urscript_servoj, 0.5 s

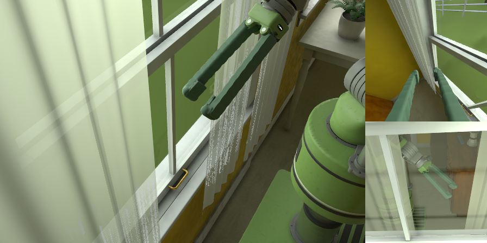R joints -49 -15 121 27 29 152, 372 453 1446, 31 69 -65, 87 -48 -9, 55. Torso joints 124. Camera 112 949 1929, 38 -61 -70, -85 -53 0
servoj([-0.8573, -0.2673, 2.1157, 0.4634, 0.4997, 2.6546])
rq_move(155)
set_torso([0.124])

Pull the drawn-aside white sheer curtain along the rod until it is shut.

servoj([-0.9822, -0.1379, 2.0651, 0.3875, 0.3317, 2.6862])
